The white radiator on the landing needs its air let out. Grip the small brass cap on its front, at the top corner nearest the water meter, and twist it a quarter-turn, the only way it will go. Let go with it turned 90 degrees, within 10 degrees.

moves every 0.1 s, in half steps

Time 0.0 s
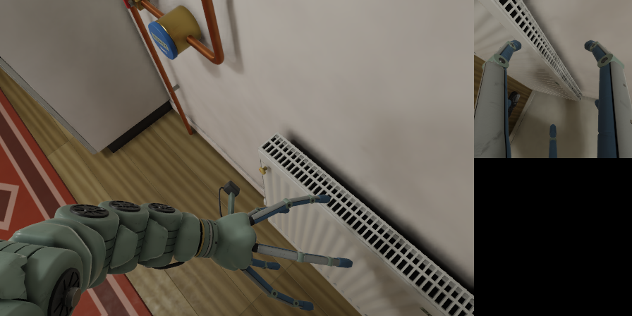C561 R513661287580560505533463413182t500400692i595469692m559581692r441581692l405469692e445568259

Rt500502500i498501500m499498500r501498500l502501500
Rt500500499i493502501m496494501r504494501l507502501
Rt500521506i477508506m486480506r514480506l523508506
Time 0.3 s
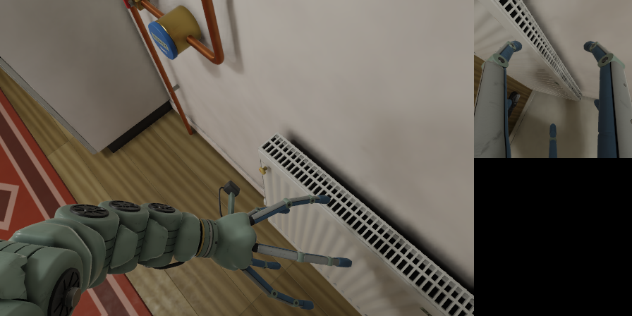C561 R513661287580560505533464413182t500401691i592470692m557578692r443578692l408470692e445568259

Rt500527508i477508506m486480506r514480506l523508506
Rt500525506i477508504m485480504r515480504l523508504
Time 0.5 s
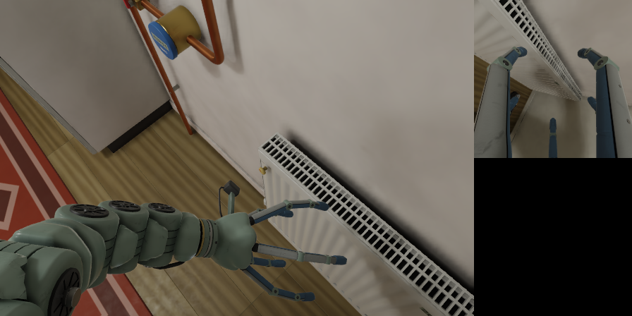C561 R513661287580560505533464413147t500419697i575476697m547564697r453564697l425476697e445568259

Rt500514502i479507502m487482502r513482502l521507502
Rt500508500i483505500m490486500r510486500l517505500
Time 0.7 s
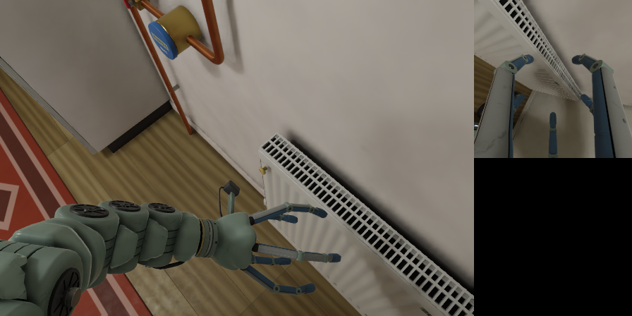C561 R513661287580560505533464413121t500431699i563480698m538553698r462553698l437480698e445568259

Rt500508500i486504499m492488499r508488499l514504499
Rt500508499i490503498m494492498r506492498l510503498
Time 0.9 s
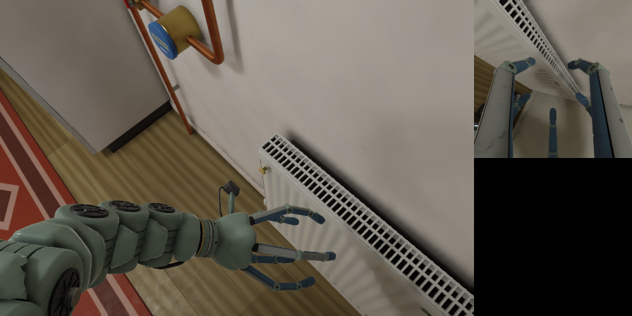C561 R513661287580560505533464413108t500434699i554482698m533546698r467546698l446482698e445568259

Rt500509499i491503498m495492498r505492498l509503498
Rt500510498i492503498m495493498r505493498l508503498
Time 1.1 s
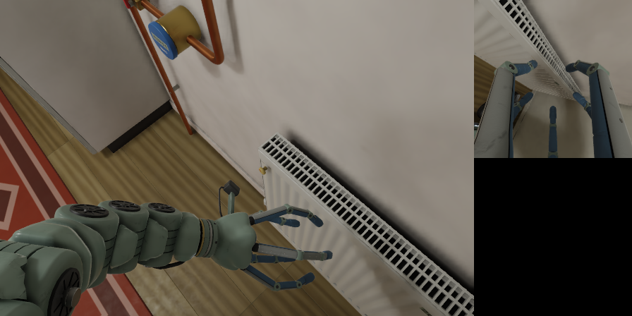C561 R513661287580560505533464413092t500442698i546485696m529540696r471540696l454485696e445568259

Rt500511497i492503497m495493497r505493497l508502497
Rt500511497i493502497m496494497r504494497l507502497
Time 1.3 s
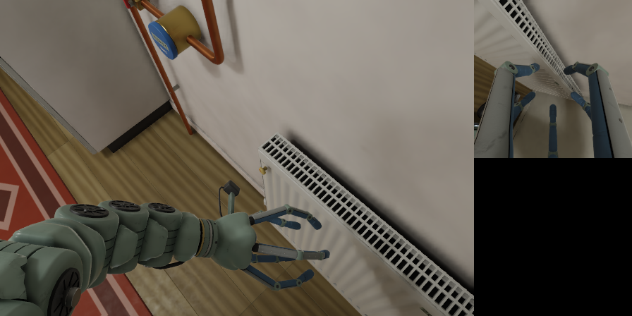C561 R513661287580560505533464413079t500449697i541487695m525535695r475535695l459487695e445568259

Rt500512496i494502497m496495497r504495497l506502497
Rt500510496
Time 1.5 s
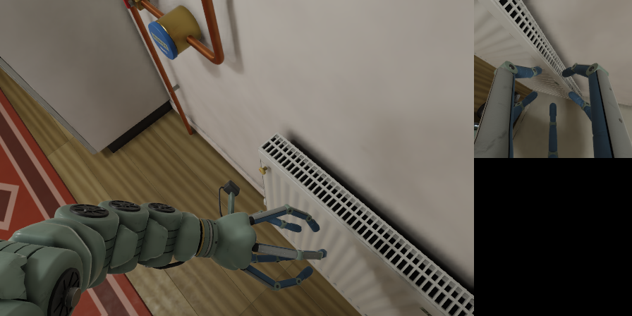C561 R513661287580560505533464413068t500456694i537488693m523531693r477531693l463488693e445568259

R500508500t500507497e500508500
R500518500e500518500
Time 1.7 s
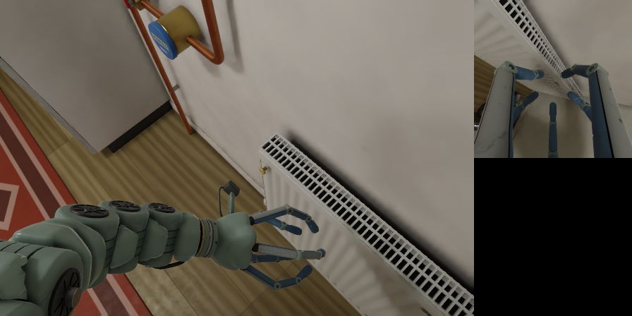C561 R513662287580560505533464413062t500463692i535489692m522530692r478530692l465489692e445568259

R500530500e500530500
R500540500e500540500
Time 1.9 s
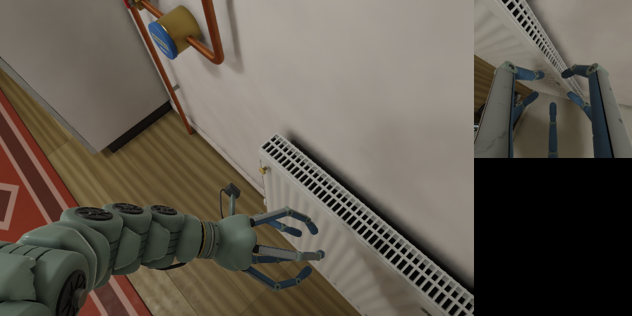C561 R513665287580560505533464413061t500463691i535489692m522530692r478530692l465489692e445571259

R500552500e498552501
R500554500e498554501
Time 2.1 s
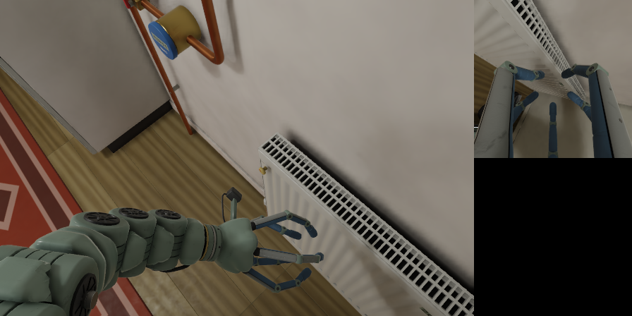C561 R513670287580560505533464413061t500463691i535489692m522530692r478530692l465489692e445577259

R500550500e498550501
R500542500e500542500
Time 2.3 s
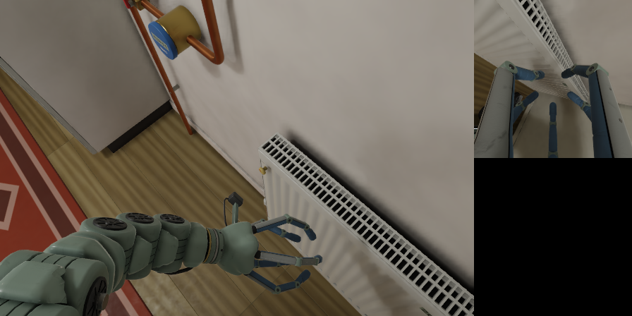C561 R513676287580560505533464413061t500463691i535489692m522530692r478530692l465489692e445582259

R500540500e500540500
R500538500e500538500
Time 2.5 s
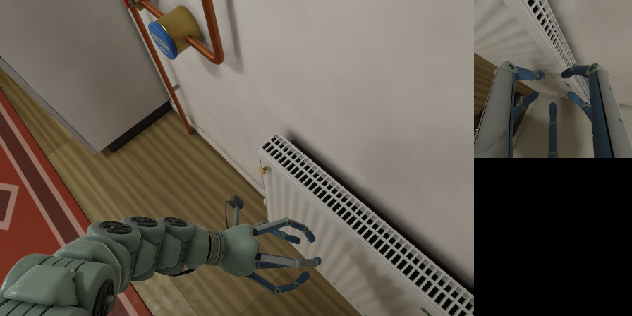C561 R513680287580560505533464413061t500463691i535489692m522530692r478530692l465489692e445587259

R500538500e500536500
R500534500e501532502
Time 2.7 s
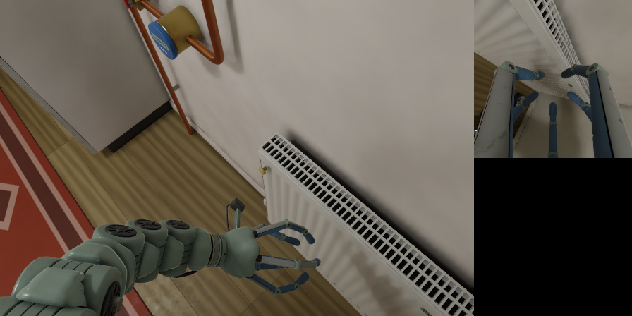C561 R513684287580560505533464413061t500463691i535489692m522530692r478530692l465489692e445591259

R500538500e501538502
R500544500e502544499
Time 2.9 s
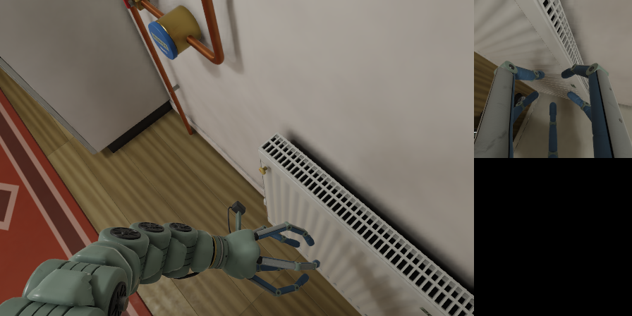C561 R513688287580560505533464413061t500463691i535489692m522530692r478530692l465489692e445595259

R500546500e502546499
R500546500e500546500
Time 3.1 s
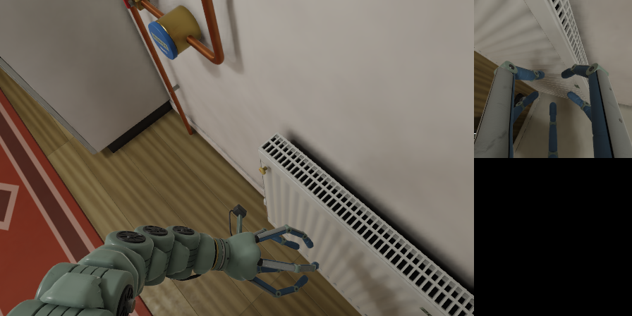C561 R513693287580560505533464413061t500463691i535489692m522530692r478530692l465489692e445600259

R500546500e500546500
R500542500e500544500
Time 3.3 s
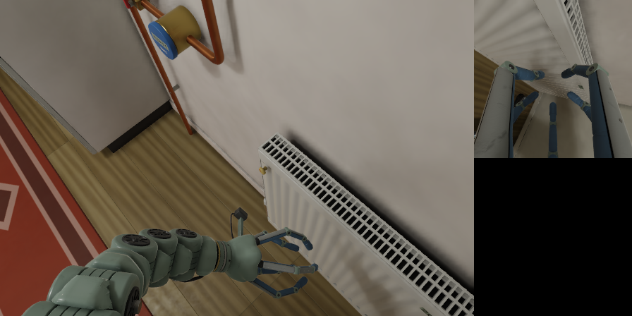C561 R513698287580560505533464413061t500463691i535489692m522530692r478530692l465489692e445605259

R500536500e502536499
R500526500e503526498
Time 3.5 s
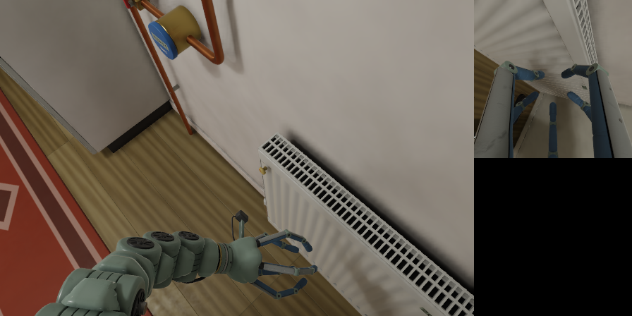C561 R513702287580560505533464413061t500463691i535489692m522530692r478530692l465489692e445609259

R500512500e500516500
hold
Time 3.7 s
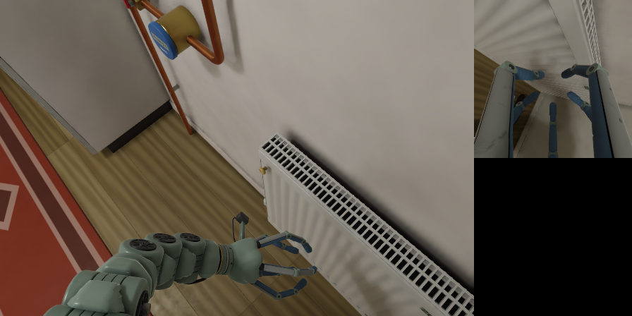C561 R513704287580560505533464413061t500463691i535489692m522530692r478530692l465489692e445610259

hold
hold
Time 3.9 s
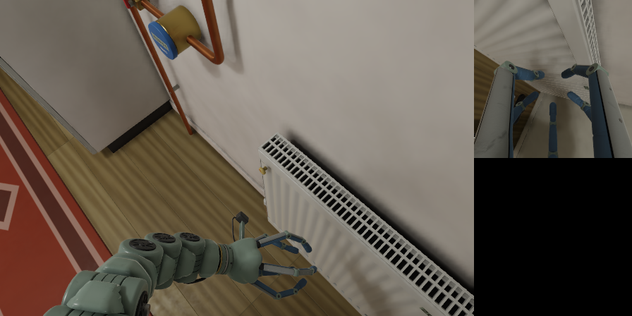C561 R513703287580560505533464413061t500463691i535489692m522530692r478530692l465489692e445610259

R500502500
hold
R500502503
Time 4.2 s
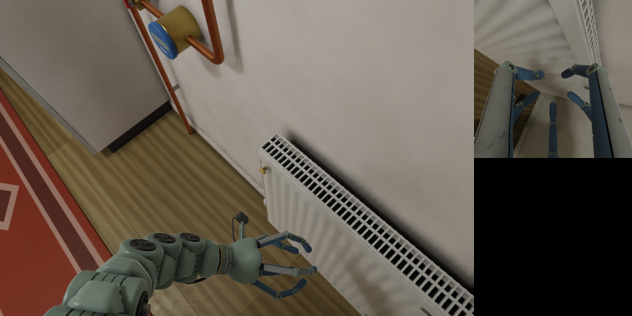C561 R513704287580560505533464413061t500463691i535489692m522530692r478530692l465489692e445610259

R493504513500494497500
R485506527501488492500
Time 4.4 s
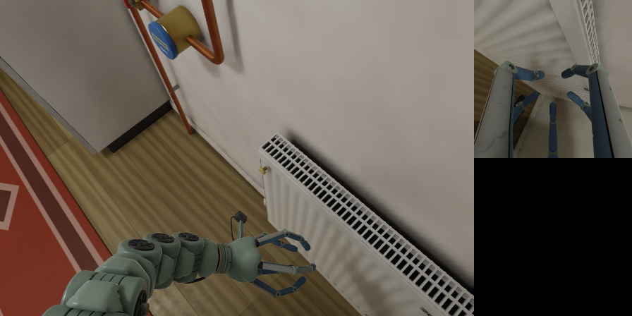C561 R512704289581559507535463414061t500463691i535489692m522530692r478530692l465489692e444611259

R476508544505482486500
R467512558505478484500
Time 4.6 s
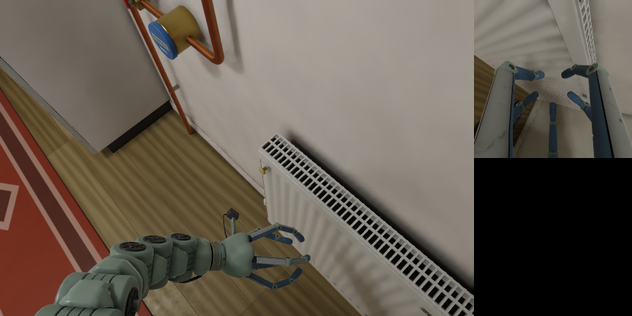C561 R509705295583554514538463416061t500463691i535489692m522530692r478530692l465489692e440614260

R463512566507474482500
R461512573507470480500
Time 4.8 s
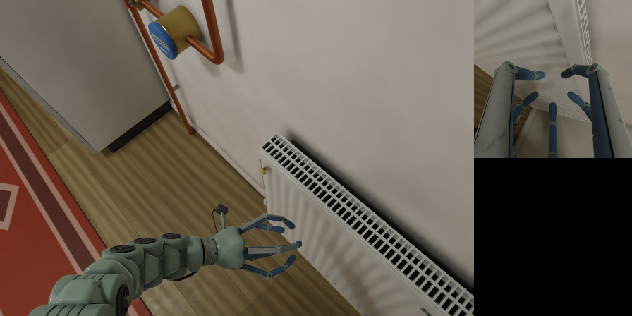C561 R506705301584550521542462418061t500463691i535489692m522530692r478530692l465489692e434620260

R461514573507470480500
R460512576507468480500
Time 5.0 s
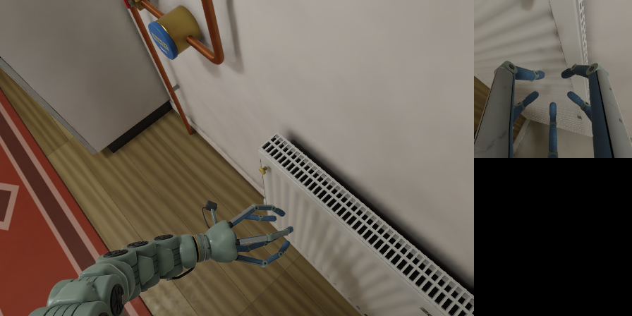C561 R501706311585541533549460423061t500463691i535489692m522530692r478530692l465489692e429627261

R462510575509468478500
R465512572509468478500
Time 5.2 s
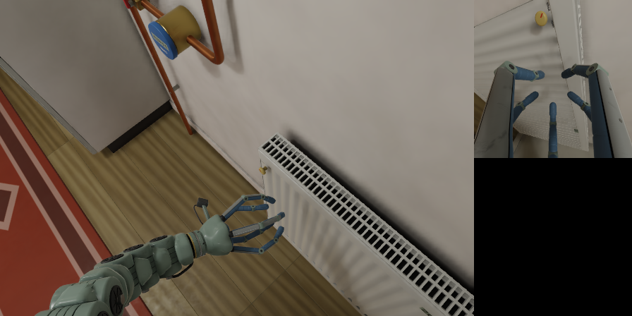C561 R497707320584533544554458427061t500463691i535489692m522530692r478530692l465489692e426633260

R462514572508468481500
R465512570508468481500
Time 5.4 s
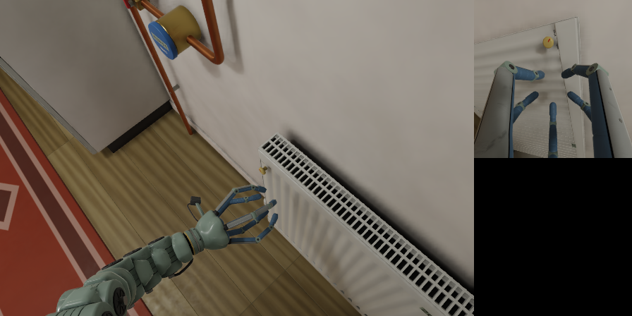C561 R492708328580526553559456432061t500463691i535489692m522530692r478530692l465489692e424641260

R467510566508468481500
R474512555507472482500
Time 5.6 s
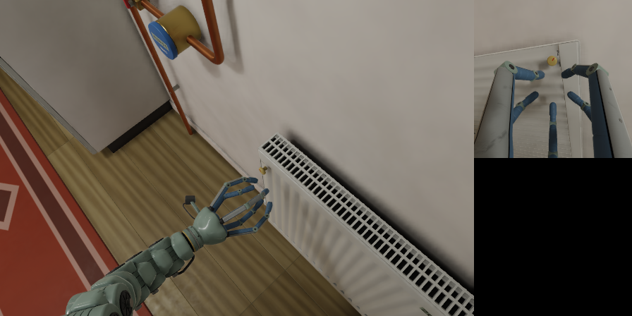C561 R489709335576519562563454438061t500463691i535489692m522530692r478530692l465489692e424647259

R481506547507476487500
R487506535504482489500
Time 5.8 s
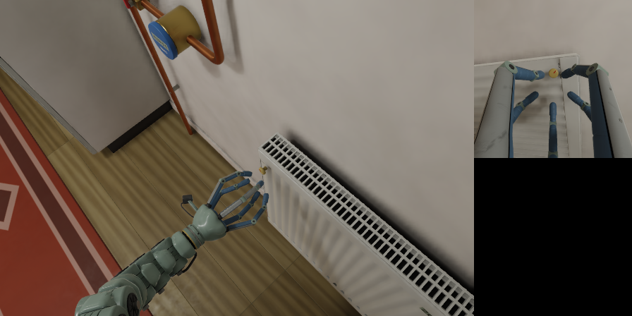C561 R486709340572515568566452441061t500463691i535489692m522530692r478530692l465489692e425653259

R493502523504486492500
R495502514
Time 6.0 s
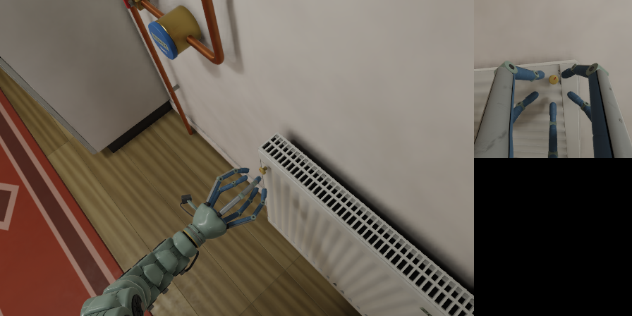C561 R485709342569512571567451444061t500463691i535489692m522530692r478530692l465489692e426655258

R499502506500496497500
hold
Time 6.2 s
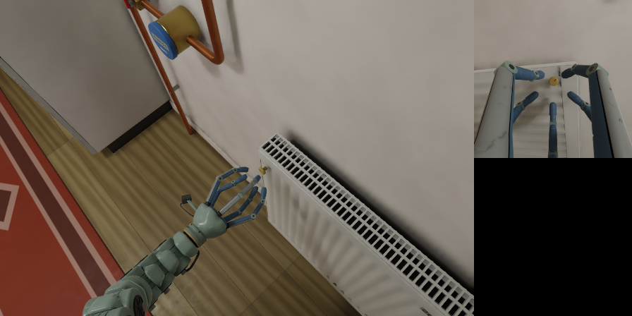C561 R485709343569512572567451444061t500463691i535489692m522530692r478530692l465489692e427656258

hold
hold
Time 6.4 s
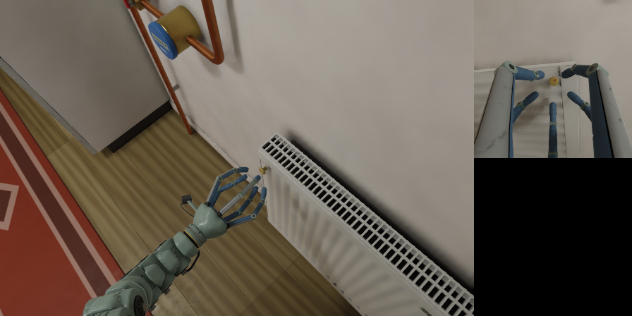C561 R485709343569512572567450444061t500463691i535489692m522530692r478530692l465489692e427656258

R509500508t500501500i498501500m499499500r501499500l502501500
R516500518t500505500i495502500m497496500r503496500l505502500
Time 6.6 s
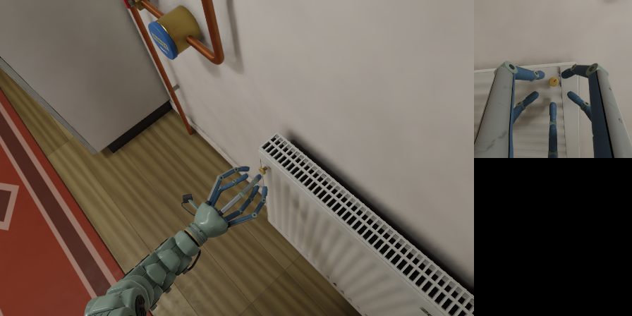C561 R486709344569512572567450444060t500464691i534489692m521529692r479529692l466489692e427657258

R521502524l505502500
R520502525t500505500i495502500m497496500r503496500l505502500
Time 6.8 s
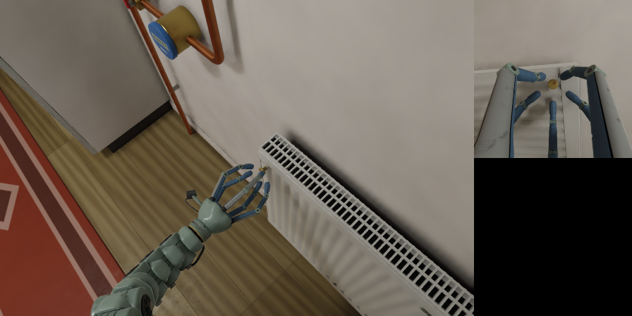C561 R488710347569511572566450444052t500468691i530490692m519526692r481526692l470490692e429658259

R519502521t500505500i495502500m497496500r503496500l505502500
R513500517t500505500i495502500m497496500r503496500l505502500
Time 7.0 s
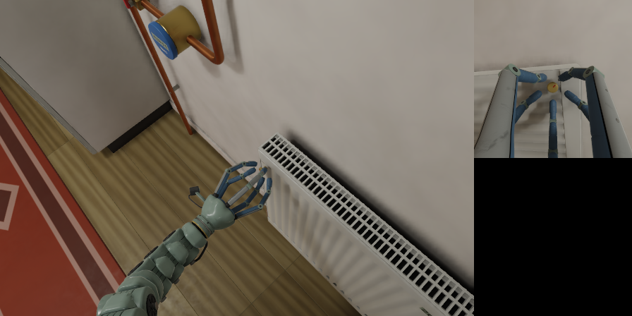C561 R490709349569511572567451444046t500471691i527491692m517524692r483524692l473491692e431660259

R510502510t500505500i495502500m497496500r503496500l505502500
R508504507t500505500i495502500m497496500r503496500l505502500
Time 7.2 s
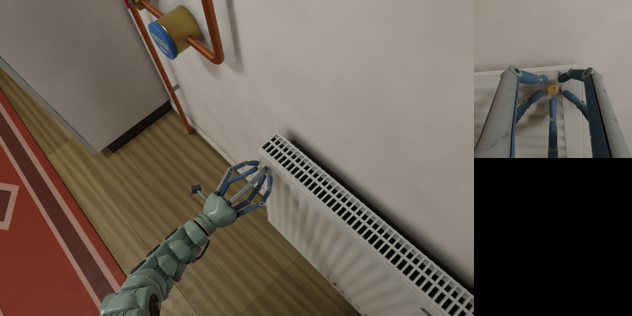C561 R491710350569512572567450444040t500474691i524492692m516521692r484521692l476492692e432661260

Rt500505500i495502500m497496500r503496500l505502500
Rt500504500i495502500m497496500r503496500l505502500
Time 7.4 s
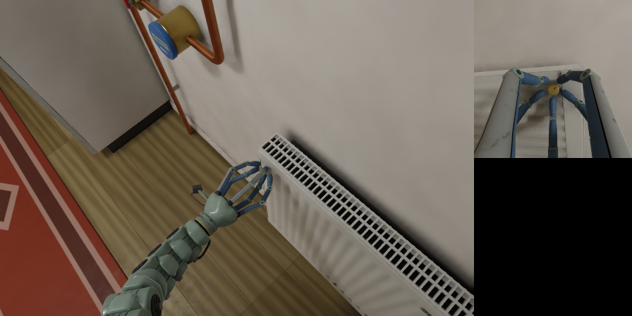C561 R491710350569512572567450444033t500478691i521493692m514519692r486519692l479493692e433661260

R500498500t500504500i495502500m497496500r503496500l505502500
Rt500504500i495502500m497496500r503496500l505502500
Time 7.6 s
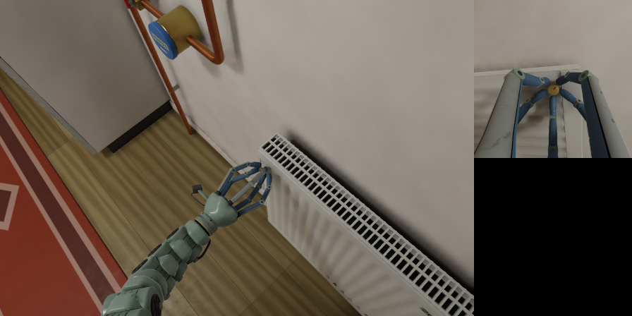C561 R491710350569512572567450444028t500480691i518494692m512516692r488516692l482494692e433661260

Rt500504500i495502500m497496500r503496500l505502500
Rt500504500i495502500m497496500r503496500l505502500
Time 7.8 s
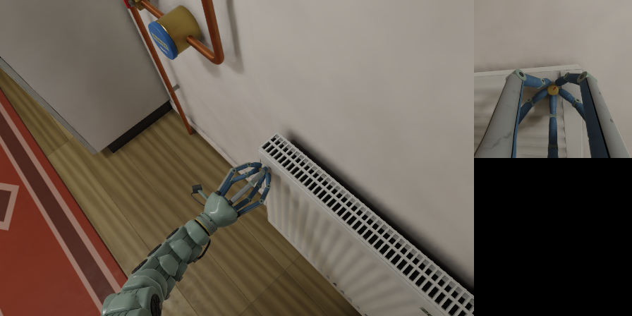C561 R491710350568512572567450444022t500482691i516495692m510514692r490514692l484495692e433661260

Rt500505501i499500500m497496500r503496500l501500500
Rt500499500m497495500r503495500
Rt500507497i488504495m494491496r506491496l512504495
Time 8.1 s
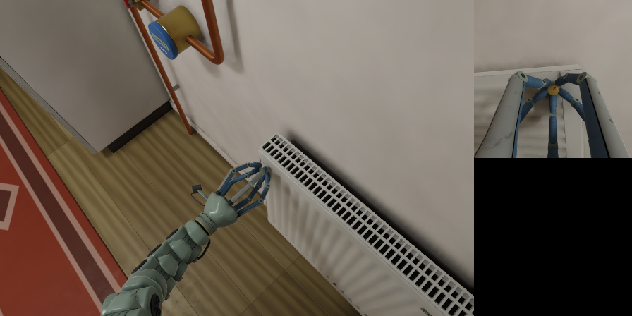C561 R491710350568512572567450444020t500483693i517495693m509513693r491513693l484495692e433661260

Rt500515493i477507490m488484491r512484491l523507490
Rt500521491i469510486m484477486r516477486l530510486
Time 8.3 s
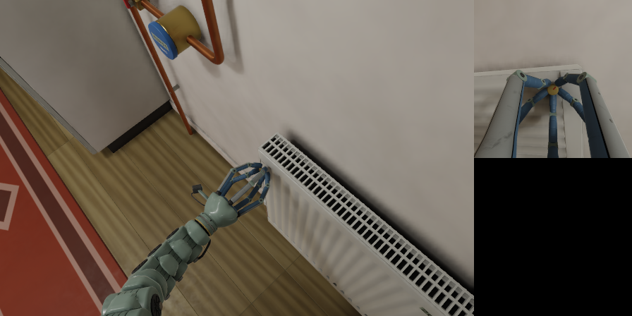C561 R491710350568512572567450444017t500484691i515495692m508511692r492511692l486495692e433661260

hold
R499500498i471509486l528509487
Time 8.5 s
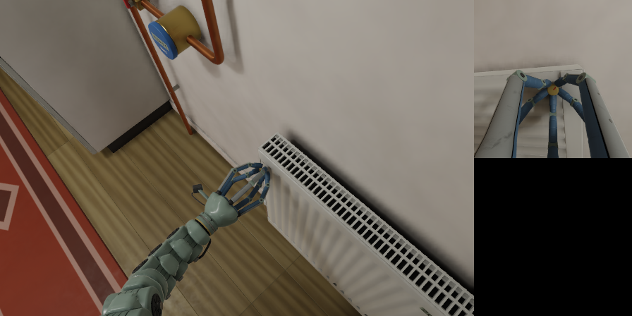C561 R492710350568512572567450445016t500484691i514495692m508511691r492511691l486496691e433661260

R498500497506500505500m485479488
R498500497518502517500l528508487
